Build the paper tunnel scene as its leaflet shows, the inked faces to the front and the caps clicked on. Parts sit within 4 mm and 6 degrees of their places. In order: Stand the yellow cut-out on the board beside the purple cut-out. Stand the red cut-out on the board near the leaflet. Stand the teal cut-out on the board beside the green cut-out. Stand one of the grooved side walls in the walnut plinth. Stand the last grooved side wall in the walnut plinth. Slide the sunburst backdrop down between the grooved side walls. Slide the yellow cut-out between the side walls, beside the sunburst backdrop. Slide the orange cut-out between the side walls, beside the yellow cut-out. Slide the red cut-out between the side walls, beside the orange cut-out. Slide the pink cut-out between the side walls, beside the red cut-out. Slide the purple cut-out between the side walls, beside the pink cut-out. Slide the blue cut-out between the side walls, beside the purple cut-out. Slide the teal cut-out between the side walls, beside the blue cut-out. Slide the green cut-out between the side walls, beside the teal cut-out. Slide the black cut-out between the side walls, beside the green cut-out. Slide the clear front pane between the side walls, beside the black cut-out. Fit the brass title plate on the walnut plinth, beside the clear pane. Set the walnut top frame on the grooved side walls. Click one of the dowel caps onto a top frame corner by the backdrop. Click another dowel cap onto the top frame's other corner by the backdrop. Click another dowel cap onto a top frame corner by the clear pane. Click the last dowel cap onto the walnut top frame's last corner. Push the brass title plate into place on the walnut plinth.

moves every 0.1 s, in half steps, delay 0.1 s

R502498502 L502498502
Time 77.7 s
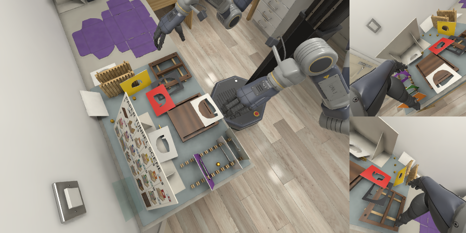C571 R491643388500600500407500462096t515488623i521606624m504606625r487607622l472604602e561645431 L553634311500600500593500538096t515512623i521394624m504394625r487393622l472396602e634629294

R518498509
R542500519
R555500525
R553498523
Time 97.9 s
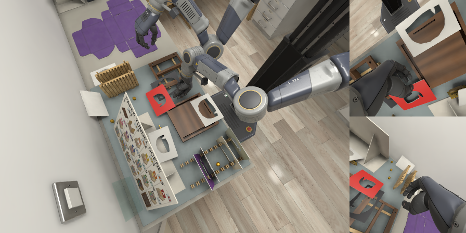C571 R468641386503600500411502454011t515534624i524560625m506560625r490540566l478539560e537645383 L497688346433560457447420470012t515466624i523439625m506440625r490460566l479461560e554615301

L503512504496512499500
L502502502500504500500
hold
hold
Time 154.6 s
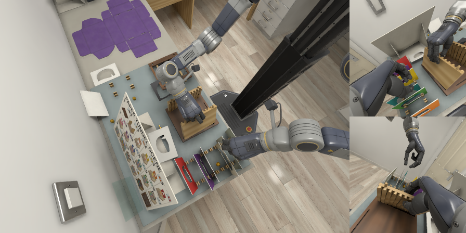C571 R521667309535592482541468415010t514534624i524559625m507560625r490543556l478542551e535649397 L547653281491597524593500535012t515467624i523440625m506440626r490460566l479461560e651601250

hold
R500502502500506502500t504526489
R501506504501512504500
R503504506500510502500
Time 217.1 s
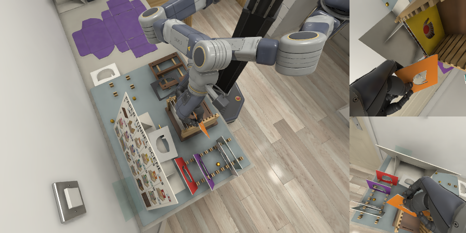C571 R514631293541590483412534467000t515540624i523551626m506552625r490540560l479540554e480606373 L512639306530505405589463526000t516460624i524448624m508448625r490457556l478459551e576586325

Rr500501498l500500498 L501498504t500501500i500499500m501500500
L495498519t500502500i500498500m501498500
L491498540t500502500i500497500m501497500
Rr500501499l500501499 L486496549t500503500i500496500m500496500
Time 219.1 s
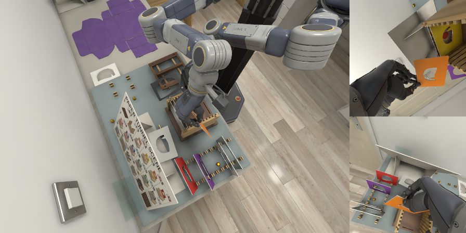C571 R514631293541590483412534467000t515540624i527549625m506553625r490543556l478542550e480606373 L517628318520519404598490519022t515471624i524434626m507435625r490460566l479461559e578580325

Rt505525489i492488494 L603484472553498533500e651516412
L611492460550498530500e675532422
L612496454545500526500e692562439
L610496454543500527500e705582465
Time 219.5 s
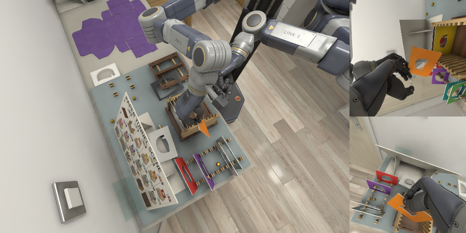C571 R514631293541590483412534467000t515540624i517551625m506551624r490543556l478542550e480606373 L538627311511558419598506518022t515471624i524434626m507435625r490460566l479461559e610581308

Ri503486494m500492496 L608498454543498527500e708580504
L608498454543498525500
Rt503524489i502485494m499492496 L610500454543498525500
L612500454543498527500
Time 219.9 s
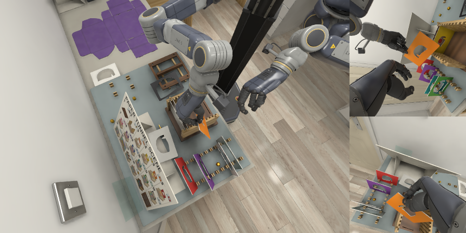C571 R514631293541590483412534467000t517540624i520552626m507551624r490543556l478542550e480606373 L561627302498582442596518523022t515471624i524434626m507435625r490460566l479461559e654598307

L608498454541498527500
L600498456539498526500e587582602
L579500464532500519500e552558574
Rt501524489 L557500476523502514500e523540547
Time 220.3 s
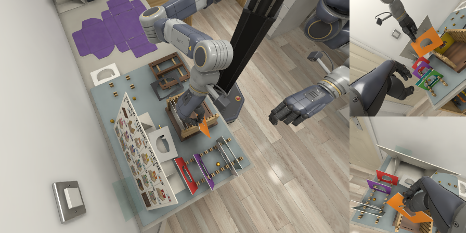C571 R515631293541590483412534467000t516541624i520552626m506551624r490543556l478542550e480606373 L583628293481593469591529531022t515472624i524434626m507435625r490460566l479461559e684619329

L530500488514500508500
hold
L501500504
hold
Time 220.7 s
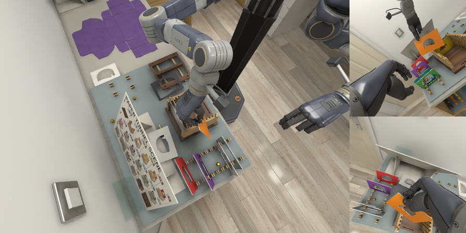C571 R514631293541590484412534467000t516541624i520552626m506551625r490543556l478542550e480606373 L589628290476594477589531533022t515472624i524434626m507435625r490460566l479461559e687625336

Rt500523489
hold
hold
L497500505
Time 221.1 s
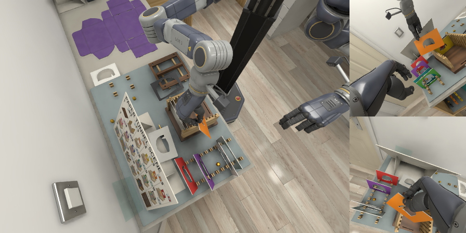C571 R514631293541590484412534467000t516541624i520552626m506551625r490543556l478542550e480606373 L589628291476594477589531533022t515472624i524434626m507435625r490460566l479461559e687625336

hold
hold
R499498504500500502500 L498498502
R498496511500496512500t499523489
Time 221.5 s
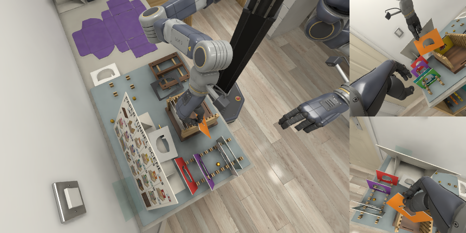C571 R514631293541590484412534467000t516541624i520552626m506551625r490543556l478542550e480606373 L588628291476594477589531533022t515472624i524434626m507435625r490460566l479461559e687625336

R498494521500490524500
R495494531502482536500e495470507
R493492538504478546500
R491494540503478548500e497458509
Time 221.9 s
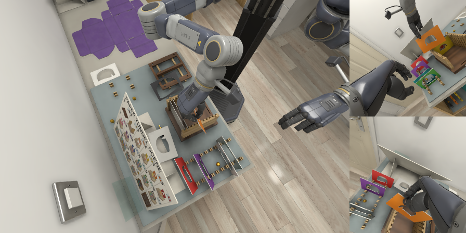C571 R513630298522597488410516459000t515541624i520552626m506551625r490543556l478542550e479602374 L588628291476594477589531533022t515472624i524434626m507435625r490460566l479461559e687625336

R493500538502478546500e498448513
R495512527504484532500e498464511
R497522517503492518500e500490502
R497518509501496508500t498523490
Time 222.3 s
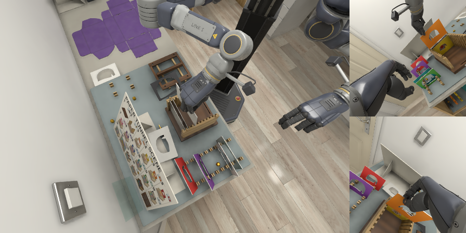C571 R511632304495599491416491447000t515541624i520552626m506551625r490543556l478542550e478593376 L588628291476594477589531533022t515472624i524434626m507435625r490460566l479461559e687625336

hold
hold
hold
hold
hold
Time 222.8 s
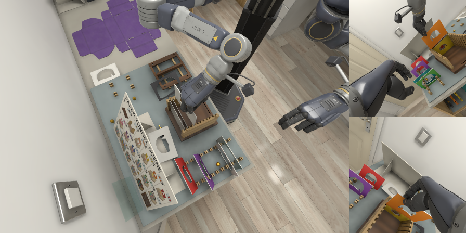C571 R510633305493599492416490446000t515540624i520552626m506552625r490543556l478542550e478593376 L588628291476594477589531533022t515472624i524434626m507435625r490460566l479461559e687625336

hold
R497500505
hold
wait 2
R497500505498508502500e507492495
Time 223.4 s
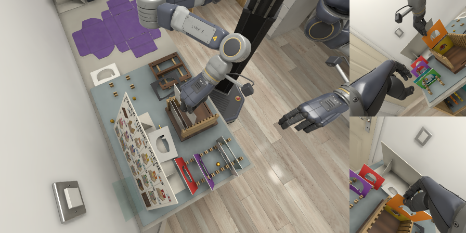C571 R510634305493599492416490446000t515540624i520552626m506552625r490543556l478542550e478593376 L588628291476594477589531533022t515472624i524434626m507435625r490460566l479461559e687625336

R493504505499514504500e509484494
R495514505499510504500t497523489e509486494
R497520505500506502500e504494497
R499514504500502500500
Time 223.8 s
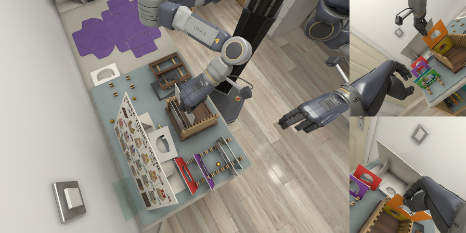C571 R509635305490599491413487452000t514541624i520552626m506552625r490543556l478542550e479591376 L588628291476594477589531533022t515472624i524434626m507435625r490460566l479461559e687625336

hold
hold
hold
R500506502500504502500
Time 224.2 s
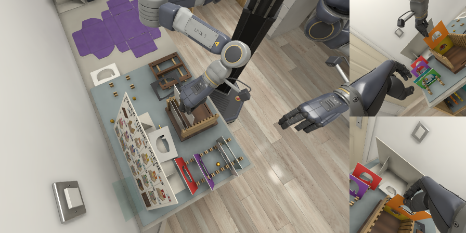C571 R509637306490599492413487453000t514541624i520552626m506552625r490543556l478542550e479591375 L588628291476594477589531533022t515472624i524434626m507435625r490460566l479461559e687625336

R500514502498506502500
R500518502498506502500
R499518504500502500500
R499520504
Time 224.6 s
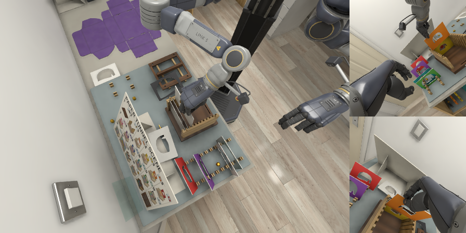C571 R509640305488599492411486456000t514541624i520552626m506552625r490543556l478542550e480592374 L588628291476594477589531533022t515472624i524434626m507435625r490460566l479461559e687625336

R498520502
R500512502
hold
hold
